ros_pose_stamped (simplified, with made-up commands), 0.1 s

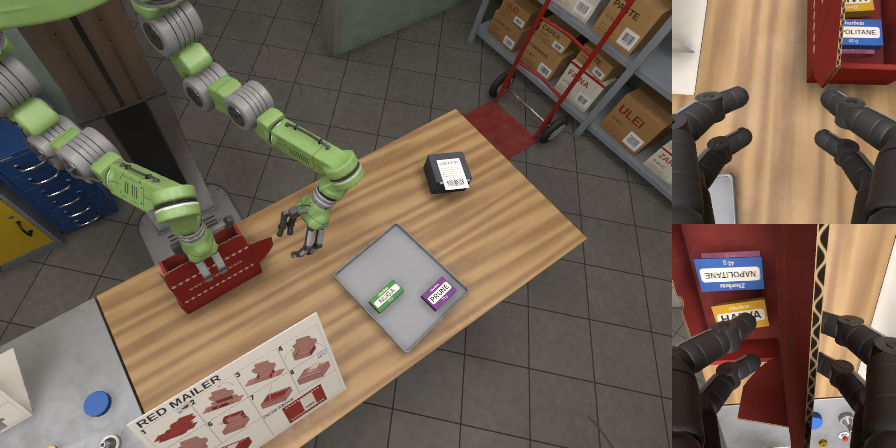R 591 16 1065, 7 0 -100, 100 3 7, 40, tips 18 -28 146, 18 28 146, -18 28 146, -18 -28 147. L 627 222 1027, 4 -59 -80, -100 -4 -2, 54, tips 18 35 147, 18 -35 147, -18 -34 147, -18 34 146. Base. Camera 1058 38 2009, -38 28 -88, 53 85 4
right_pose: {position: {x: 0.5905, y: 0.0157, z: 1.0647}, orientation: {x: 0.695, y: 0.719, z: 0.024, w: 0.026}}
right_gripper: {position: 0.0403}
right_thumb: {thumb_x: 0.0184, thumb_y: -0.0281, thumb_z: 0.1464}
right_index: {index_x: 0.0184, index_y: 0.0282, index_z: 0.1463}
right_middle: {middle_x: -0.0184, middle_y: 0.0283, middle_z: 0.1462}
right_ring: {ring_x: -0.0184, ring_y: -0.0283, ring_z: 0.1465}
left_pose: {position: {x: 0.6275, y: 0.2220, z: 1.0269}, orientation: {x: 0.683, y: -0.660, z: 0.231, w: 0.211}}
left_gripper: {position: 0.0537}
left_thumb: {thumb_x: 0.0185, thumb_y: 0.0349, thumb_z: 0.1467}
left_index: {index_x: 0.0184, index_y: -0.0348, index_z: 0.1468}
left_middle: {middle_x: -0.0184, middle_y: -0.0344, middle_z: 0.1465}
left_ring: {ring_x: -0.0184, ring_y: 0.0344, ring_z: 0.1464}
base: {forward: 0.0000, left: 0.0000, turn_left: 0.000}

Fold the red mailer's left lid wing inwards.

right_pose: {position: {x: 0.5906, y: 0.0142, z: 1.0649}, orientation: {x: 0.694, y: 0.719, z: 0.026, w: 0.025}}
right_gripper: {position: 0.0401}
right_thumb: {thumb_x: 0.0184, thumb_y: -0.0275, thumb_z: 0.1469}
right_index: {index_x: 0.0184, index_y: 0.0281, index_z: 0.1463}
right_ring: {ring_x: -0.0184, ring_y: -0.0282, ring_z: 0.1466}
left_pose: {position: {x: 0.6360, y: 0.2195, z: 1.0151}, orientation: {x: 0.666, y: -0.638, z: 0.279, w: 0.267}}
left_gripper: {position: 0.0543}
left_thumb: {thumb_x: 0.0185, thumb_y: 0.0346, thumb_z: 0.1467}
left_index: {index_x: 0.0184, index_y: -0.0352, index_z: 0.1468}
left_middle: {middle_x: -0.0184, middle_y: -0.0347, middle_z: 0.1466}
left_ring: {ring_x: -0.0184, ring_y: 0.0348, ring_z: 0.1465}
base: {forward: 0.0001, left: -0.0001, turn_left: 0.000}
